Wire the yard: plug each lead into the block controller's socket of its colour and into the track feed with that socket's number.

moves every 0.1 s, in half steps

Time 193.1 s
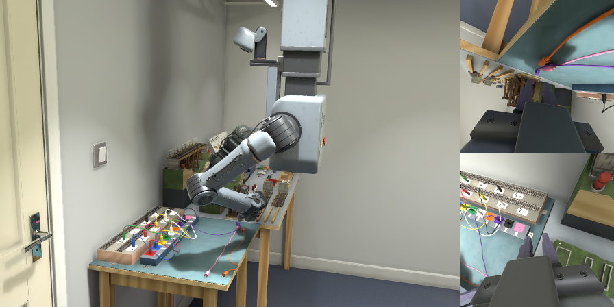C512 R471638766438577483473500596023e586589795 L519673724474562574405500467022e478609619

hold
L498500504
L497500512
L493506528501498502500
L488514541501496502500
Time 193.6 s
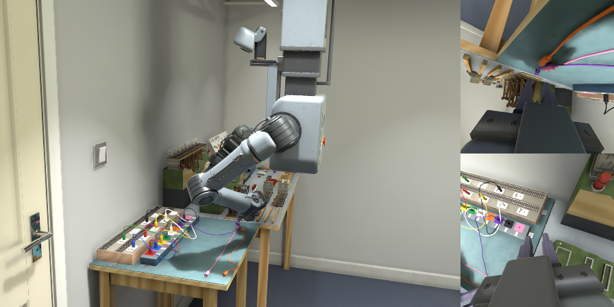C512 R471638765438577483473500596023e586589795 L518673727474562574406500467022e479610621

L486526548500496500500
L486534545500496500500
L490534530500496500500
L495528516
L498520504
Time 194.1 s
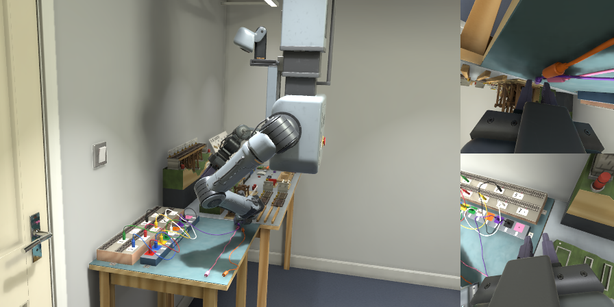C512 R471638766438577483473499596023e586589795 L515682737471562573407500464022e485614626

L500510500
hold
hold
L500500500500500500478
hold
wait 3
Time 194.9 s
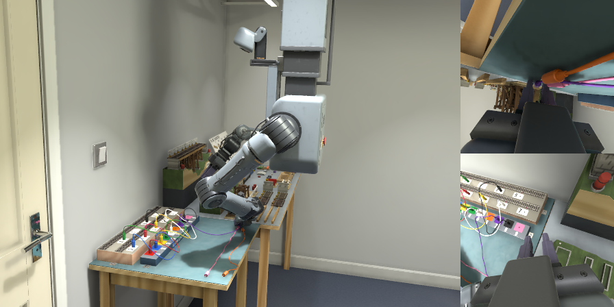C512 R471638766438577483473500596023e586589795 L515683737471562573407500464012e486614627

hold
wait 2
L500498500
L500490500
L498472501
L496454501503500498500
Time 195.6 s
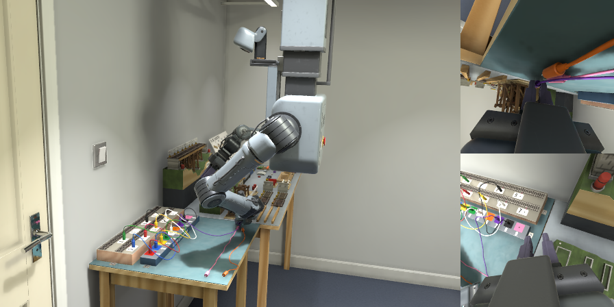C512 R471638766438577483473500596023e586589795 L515680737471562573407500464010e485613626

L490434503507498490500
L480420503510496480500
L465412506516496464500
L451414511520496450500
L440424509521496440500
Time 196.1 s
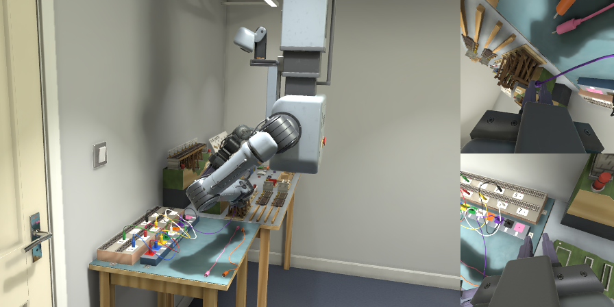C512 R471638766438576483473500596023e586589795 L509661738482559579410523462010e479612612

L437436509517496433500
L436458507511494430500
L436478507504492428500
L436492507497488428500
L433498507489482428500
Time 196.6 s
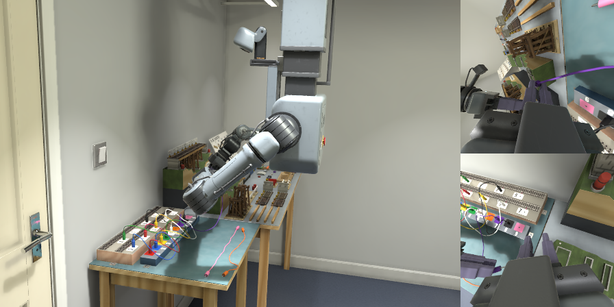C512 R471638766438577483473500596023e586589795 L489648740514550585453579461010e478612605

L432500508482474429500
L430500507476468431500
L430500507471462434500
L428502506470456435500
L425504506467446438500
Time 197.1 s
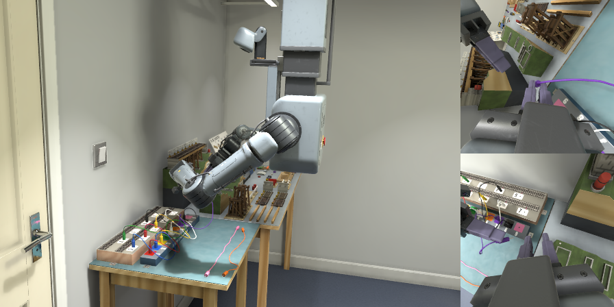C512 R471638766438577483473499596023e586589795 L470648741522555580525577441010e477609614

L425506506465436439500
L425506506465428442500
L424508504465424442500
L425518503467422445500
L431528504472424451500
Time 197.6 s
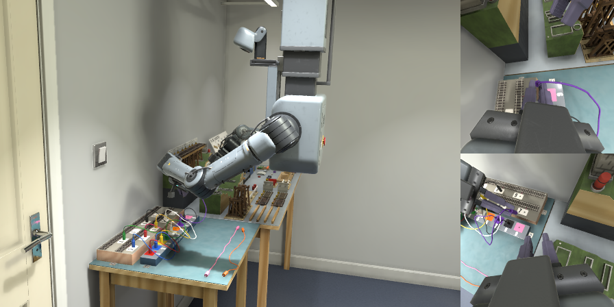C512 R471638766438576483473499596023e586589795 L449651742507571570591525466010e477604627

L447540502479438461500
L461546501485454473500
L477544499492474486500
L490538500496490495500
L497528500499496498500
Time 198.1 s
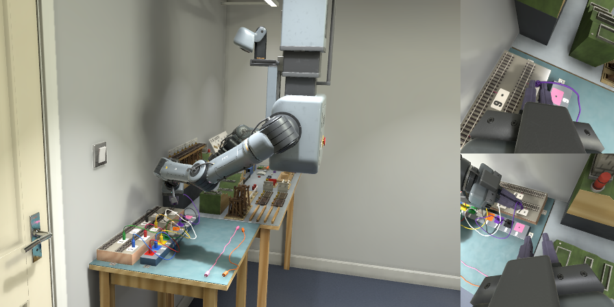C512 R471638766438577483473500596023e586589795 L439662742500579562600500500010e479601637

L500518500
L500512500
L500508500
hold
L500502500
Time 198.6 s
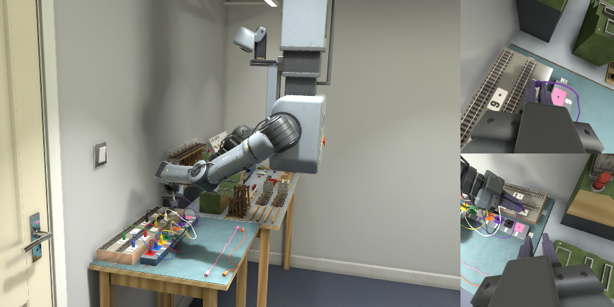C512 R471638766438577483473500596023e586589795 L439666743499579562600500501010e480601637

hold
hold
hold
L499504498
L498508497500500497500
L499508498
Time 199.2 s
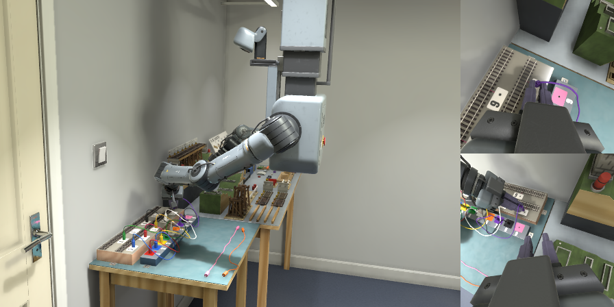C512 R471638766438577483473500596023e586589795 L439667742500579562600499501010e480601638

L498506501
L500508500
L502510499
L502512499
L500510497
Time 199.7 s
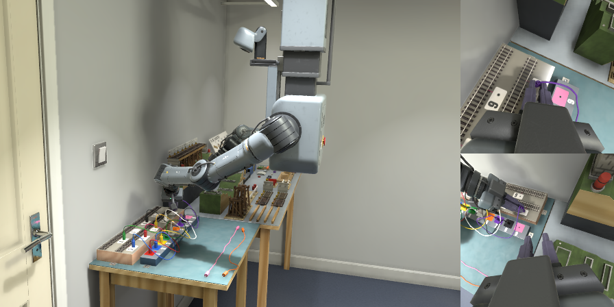C512 R471638766438577483473500596023e586589795 L439669742500578562600499501010e481601638

L500508497497500500500
hold
hold
L502516496
L504526492497500500500
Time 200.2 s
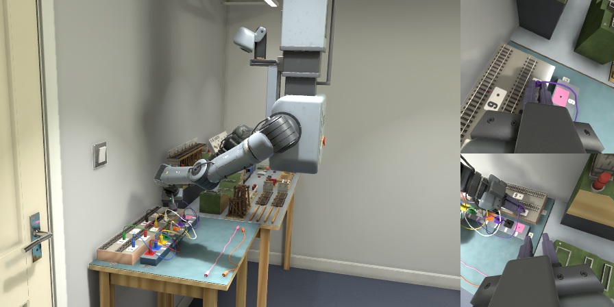C512 R471638766438576483473499596023e586589795 L439670742500579562600499500010e481601639

L506530491496500498500
L506536488493498498500
L506536488
L508534487
L508534487
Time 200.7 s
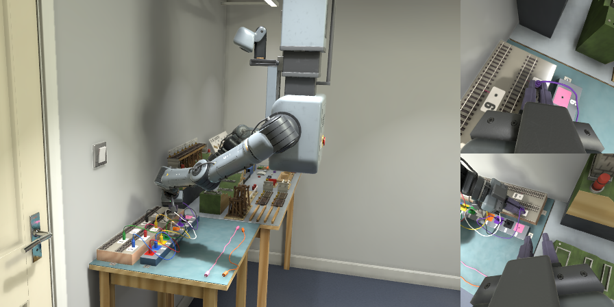C512 R471638766438576483473499596023e586589795 L439672742500578562600499501011e481601639

hold
hold
hold
L504520492494500499500
L502510496
L502504499497500500500
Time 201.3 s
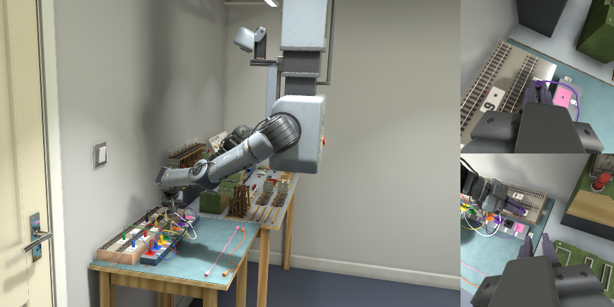C512 R471639766438577483473500596023e586589795 L439672742501578562600499500010e481601640

L500498500
L500496500500498500500
hold
hold
L500498503500502500512
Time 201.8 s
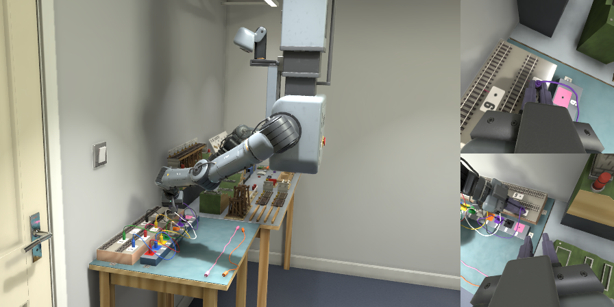C512 R471638766438577483473500596023e586589795 L439672742500579562600499501010e481601640

hold
L498500501
hold
hold
hold
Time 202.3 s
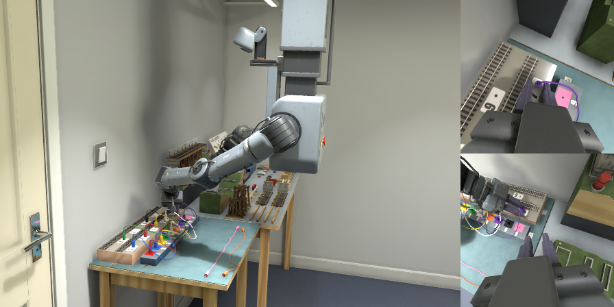C512 R471638766438577483473499596023e586589795 L439672743500579562600499500022e481600641

hold
L502500499
L502494496
L500486490
L498470477
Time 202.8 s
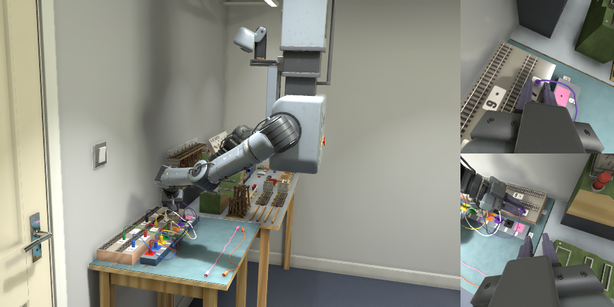C512 R471638766438577483473500596023e586589795 L439670741500579562600499500022e481601638

L498454464
L501442457
L505438459500502503500
L516444468502510513500
L531454477504520522500
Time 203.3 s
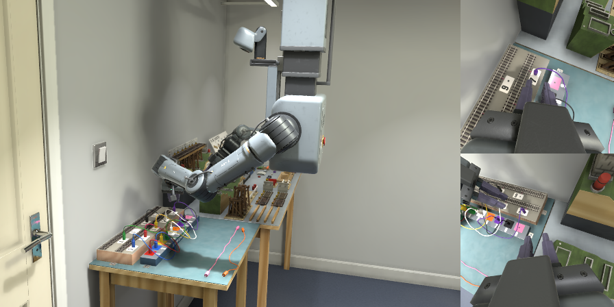C512 R471638766438576483473500596023e586589795 L441654731498578563600506496022e478607623

L551470478505530534500
L564478475506538548500
L576490472504544556500
L579494472502546560500
L580496471499548563500
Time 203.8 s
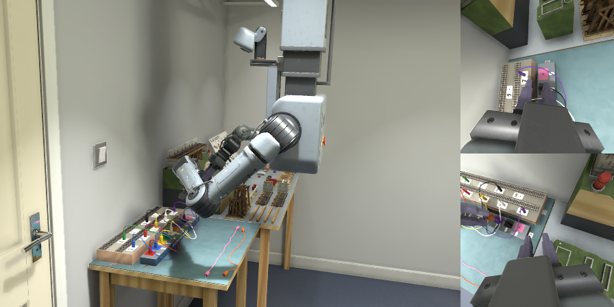C512 R471638766438577483473500596023e586589795 L460650724485572567576552461022e480615605

L580498471497550564500
L580500471495552564500
L580498471491556566500e483478453
L581496472493558568500
L580498471493560568500
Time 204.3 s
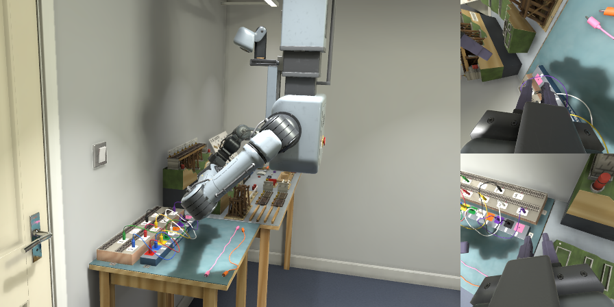C512 R471638766438576483473500596023e586588795 L483649716478565573504575434022e478612590

L583504471492564570500
L583508471492566573500
L581522472493568572500
L581540472495570571500
L580556474498568571500
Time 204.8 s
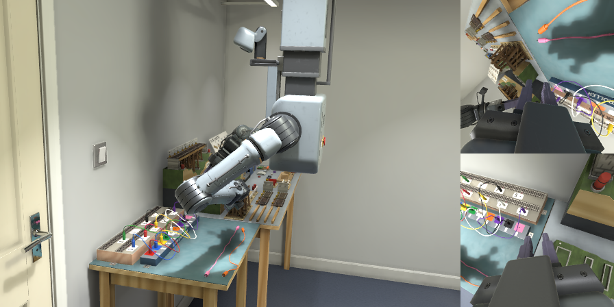C512 R471638766438577483473500596023e586588795 L506656708485558580422543455022e473605585

L578564475499566570500
L568564477501556562500
L554556483502544550500e519526506
L536540488503530530500e522526496
L518526494502516516500
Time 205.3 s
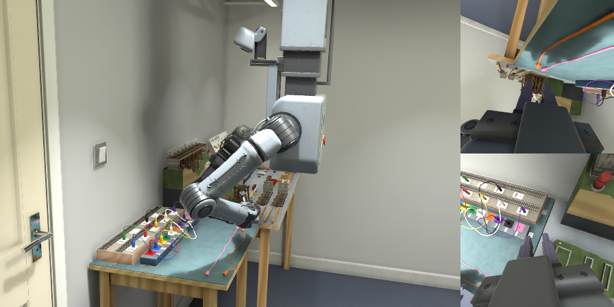C512 R471639766438577483473500596023e586589795 L521670704495553585400502493022e477610588

R498500501 L505516496
L503510500
L501506502
hold
hold
hold
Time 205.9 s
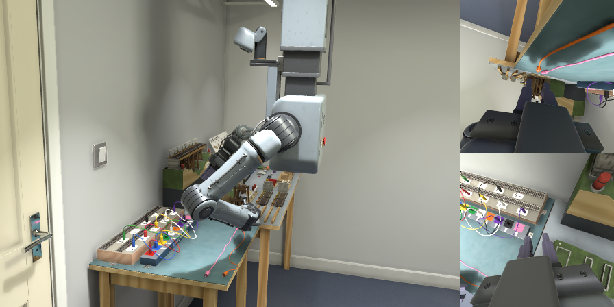C512 R471639766438577483473500596023e586589795 L521672704495553585400500494022e478611588

L498502504
L498502511
L498508531498498501500
L498518548498496501500
L497526557
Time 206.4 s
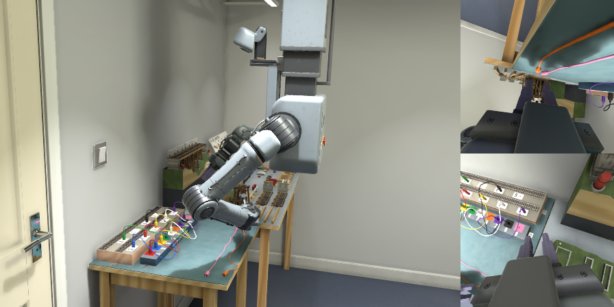C512 R471639766438577483473500596023e586589795 L521674710494553584400500493022e479613593

L496534552500498500500
L496536535500498500500
L500532517
L499520506
L500510500
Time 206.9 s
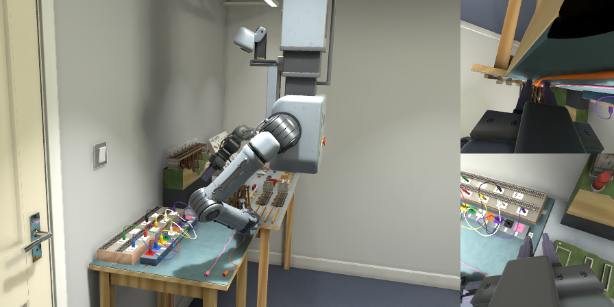C512 R471639766438577483473500596023e586589795 L520682718493553584400500491022e483617601

hold
hold
L500504500498500501478
hold
hold
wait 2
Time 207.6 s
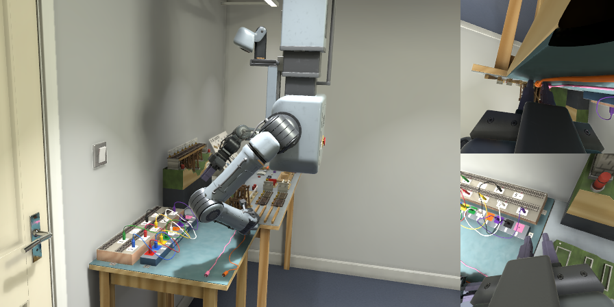C512 R471639766438577483473500596023e586589795 L521683718493553584400500492012e483618601

L494504499500498500500
hold
hold
L496500498
L496492498
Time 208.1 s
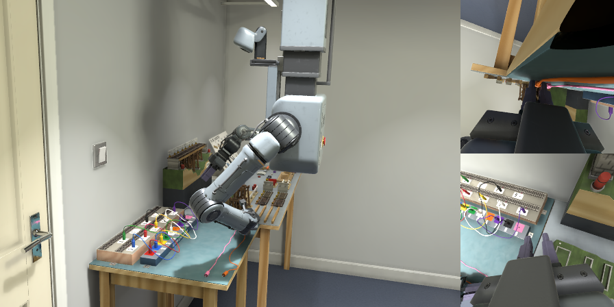C512 R471639766438577483473500596023e586589795 L520682718492553585400500491010e483618601

L497470500499500498500
L496448498499498496500
L485428496498490484500
L471414494497480470500
L453414490494470452500e470466460
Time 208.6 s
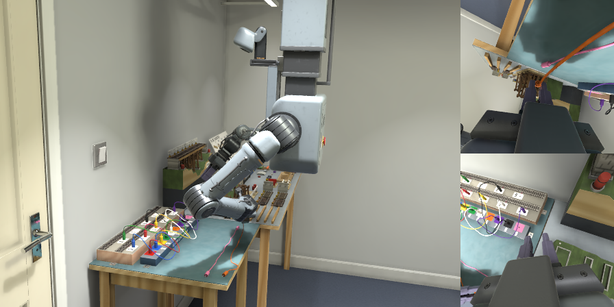C512 R471639766438576483473500596023e586589795 L517667717492555583402513483010e478613596

L438422486492460439500e475466456
L428442483492452432500e486476458
L427466482492448429500e494486465
L427486482491444427500
L425498483489442428500
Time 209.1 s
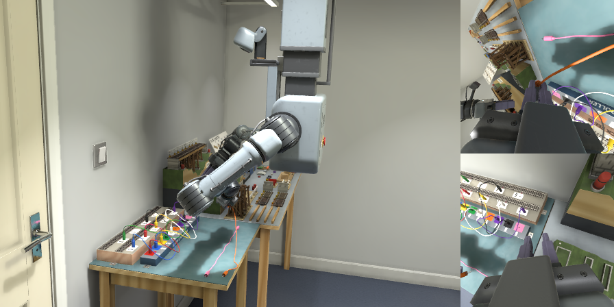C512 R471639766438577483473500596023e586589795 L498653713494564576445562444010e475607586

L424504481491442430500
L426504480489440431500
L427502482489438434500
L425502483488436437500
L425504483487434438500
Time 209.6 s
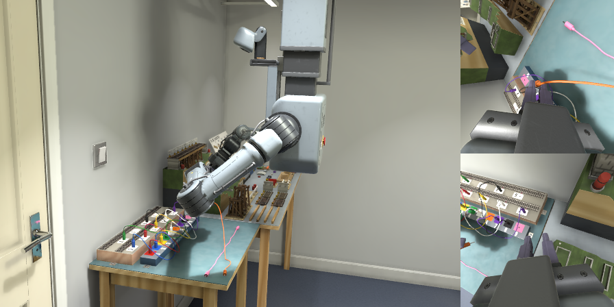C512 R471639766438577483473499596023e586589795 L477654707497574568528566430010e475607584

L425502483488432439500
L425502483487430442500
L427504482489430444500e490490520
L427508482488430447500
L430516482487432452500
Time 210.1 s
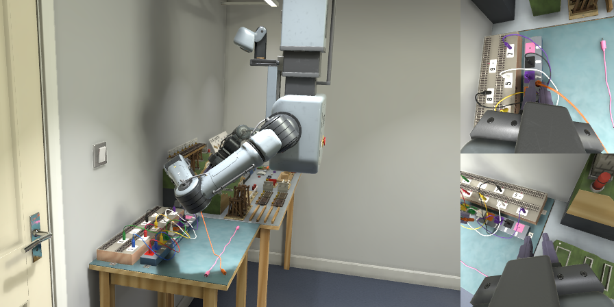C512 R471638766438576483473499596023e586588795 L456655702499582558591525467010e473605589

L443532487489444461500
L457546489491458472500
L475550493495474484500
L489546495500486493500
L496534498
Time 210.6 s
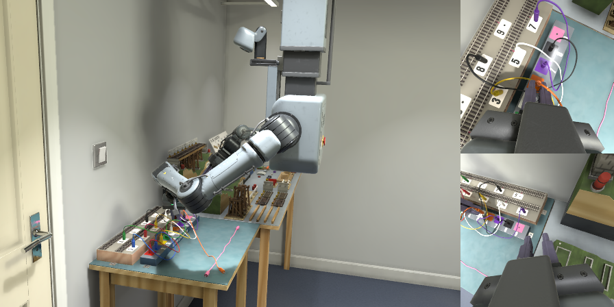C512 R471639766438577483473500596023e586589795 L446666699500585552600500501010e474608594

L499522498
L500514500
L501508502
L501504502
hold
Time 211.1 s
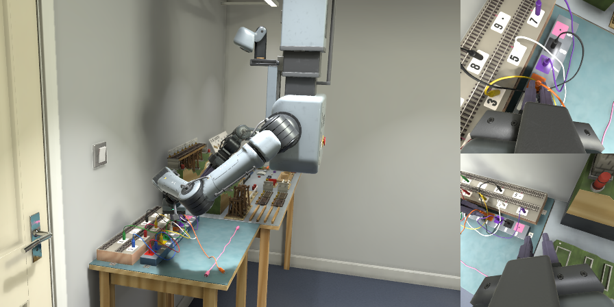C512 R471639766438577483473500596023e586588795 L446670699499585553600500501010e475609594

hold
hold
L500498500
L499496498
L499492498
L499490498
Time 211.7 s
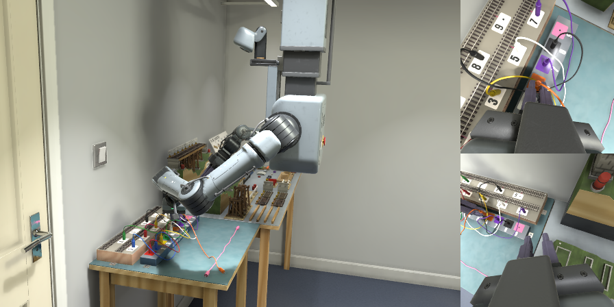C512 R471639766438577483473500596023e586588795 L446669699499585553600500501010e475609594

L494490495
L490494490
L491498487
L491502487
L494506492
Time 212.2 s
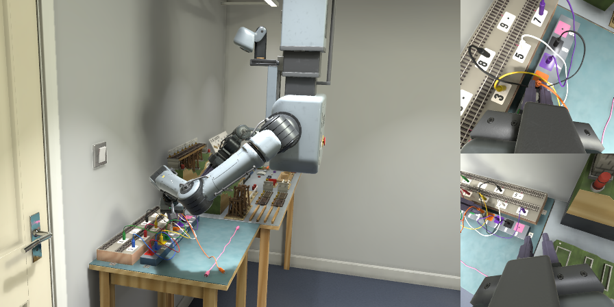C512 R471639766438577483473500596023e586588795 L444668696499585553600500501010e474608592

L498512497
L502514499
L500512500
L501508502
L504502505
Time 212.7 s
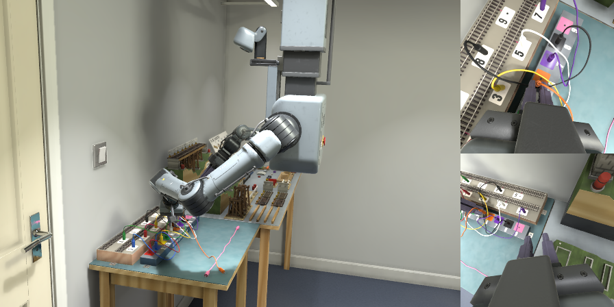C512 R471639766438577483473500596023e586588795 L444671696499585553600500501010e475609592

L506500508
L508500511
L509500513
L508500511
L505500506
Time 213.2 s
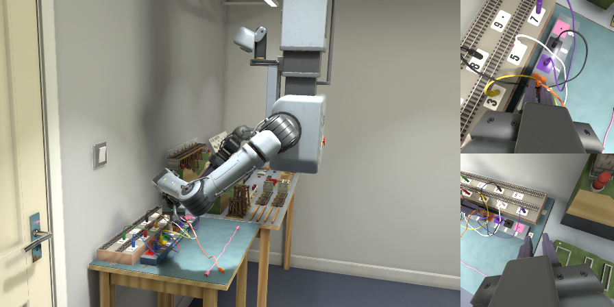C512 R471639766438577483473500596023e586588795 L446671699499585553600500501010e475609594

hold
L500500500
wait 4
L500500500499500498500
L501500502498498497500
L500502503
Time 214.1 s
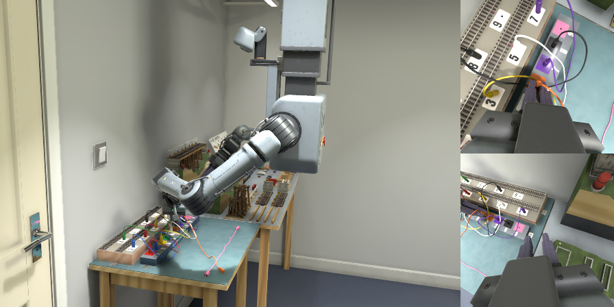C512 R471639766438577483473500596023e586588795 L446671699500585552600499502010e475609595

L500506500
L499508498
L499510498
L502510499
L502510496
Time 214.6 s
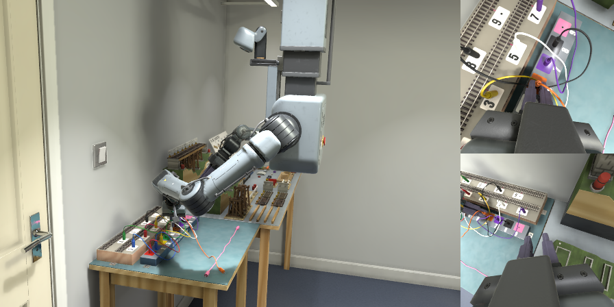C512 R471638766438577483473499596023e586588795 L446673699500585552600499502010e476610595

L502508496
hold
hold
L504516495496500498500
L505526494
L506528491
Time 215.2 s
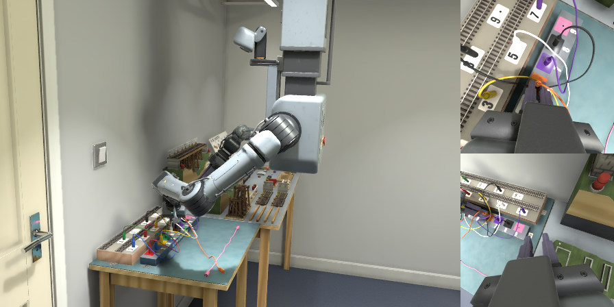C512 R471638766438576483473499596023e586588795 L446674699500585553600499502010e476610595

L507532490494502499500
L506534488
L506530488
L508530487
L508528487492498499500
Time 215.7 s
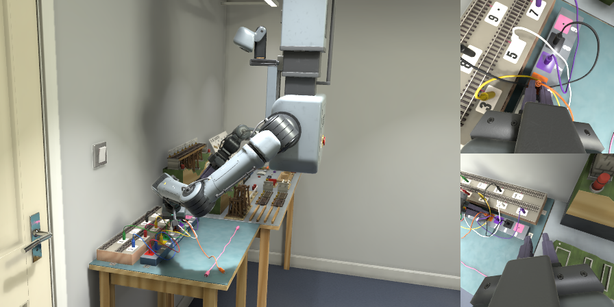C512 R471638766438576483473499596023e586589795 L446676699501585553600499500011e477611595

hold
hold
L504518492493500498500
L502510496496500498500
L502504499497498500500
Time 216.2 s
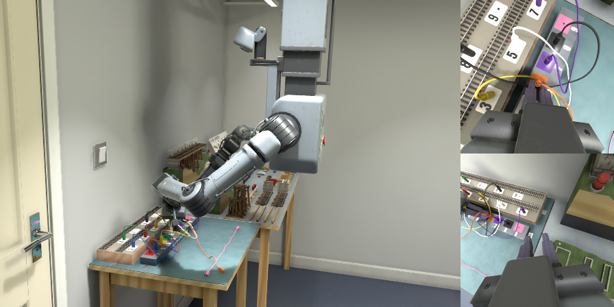C512 R471639766438577483473499596023e586589795 L446676699501585553600499501010e476611595

L498498501
hold
L498498501500500500500
hold
hold
R499500496501496502500 L498500501500500500512
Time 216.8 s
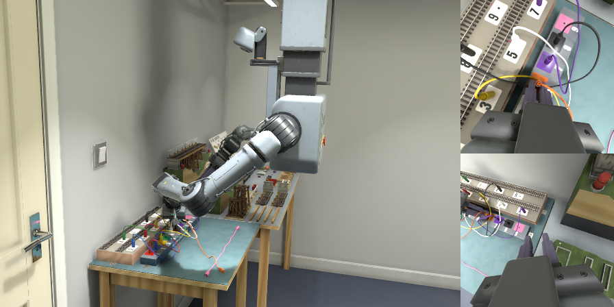C512 R471638766438577483473500596023e586588795 L446676699501585552600498501010e476610596

R501500487504488502500
R502500469510470507500
R503498450516450515500
R505498429522428523500
R508498412527410530500 L500502500
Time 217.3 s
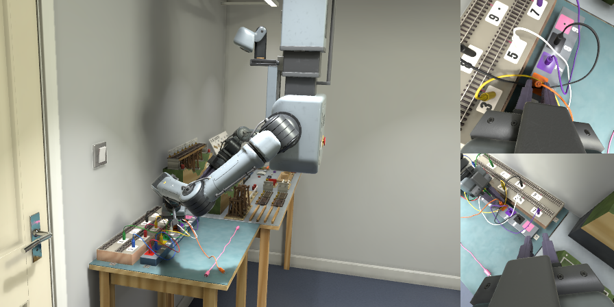C512 R472638755439572468440484578023e587588795 L446676699501585552600498501022e476610596

R508498402526404535500
R511496400522402541500
R514496401519402546500 L500494497
R514496401516404548500 L501484492
R514496401512408551500 L499464481
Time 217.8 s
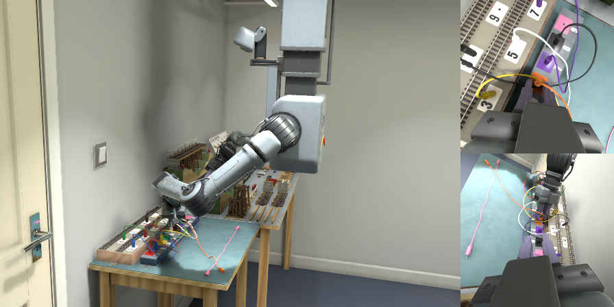C512 R476637727459561432418443498023e576595793 L446674699501585552600498501022e476610595

R515496402508410551500 L497444470
R517498405504412552500 L497420462
R516498407500418554500 L498404460500498500500
R514498408500424554500 L492400452503492500500e478458447
R515498409499430553500e413506472 L489408438503486500500e479446431
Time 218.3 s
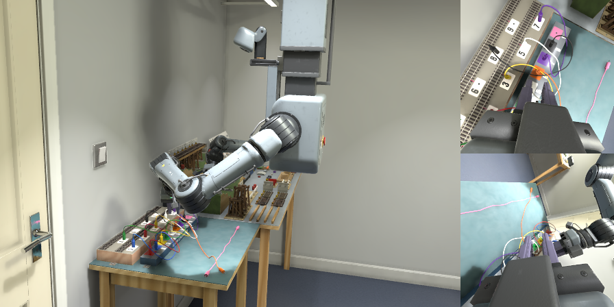C512 R481637701494551414479415451023e554603786 L445652688498585553600499504022e472603584

R515498409495434554500e415498473 L484424415504480499500e498456412
R513500413494436552500e415488473 L480446395504472499500
R514500411494440552500e416490467 L478472379506468501500
R512500412492446553500 L474486373507466502500
R512504412492450553500 L474496370506466501500
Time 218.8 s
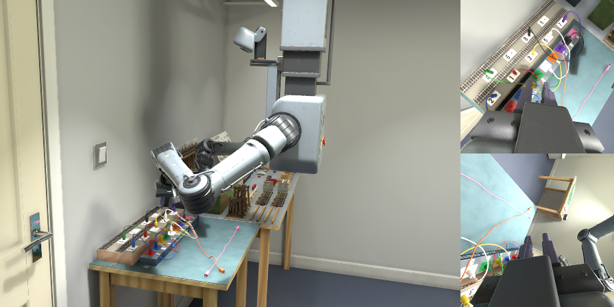C512 R485636676520549415550420465023e532602777 L440639659483582554595500531022e480594555

R510506413494452552500 L475498372506466501500
R508518412492454553500 L472498371505466504500
R508536412491454552500 L474500370506466505500
R510558413490454550500 L476500373505468504500
R509576414490454550500 L475498382505470504500
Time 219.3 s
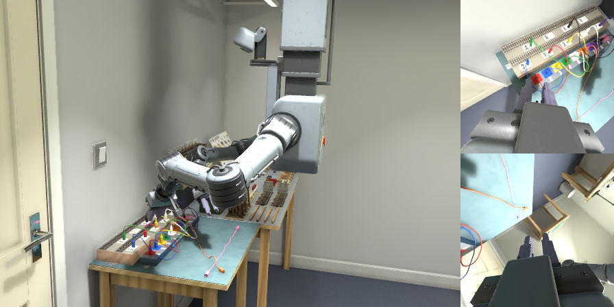C512 R488645652532555423589455504023e516603760 L433639623464579549580500560022e501578528

R507584415488454548500 L479498404504474505500
R508586417487454547500 L485500429502480503500
R508578430488458541500 L493500460501490502500
R506564444490466534500 L497500482500496500500
R504546465494478522500 L499502496500498500500
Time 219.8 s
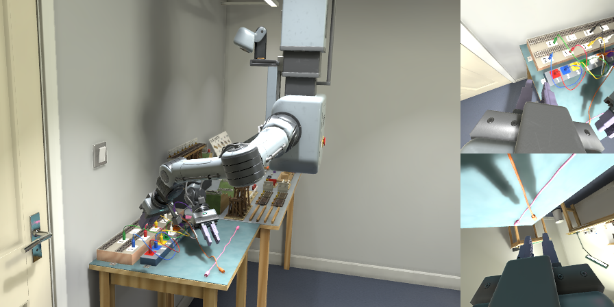C512 R490666631539561430589494545023e506604737 L430638606455577545570500571022e510564521

R501532482495490511500 L500502500
R500522493
R502514499501500502500
R500508500
hold
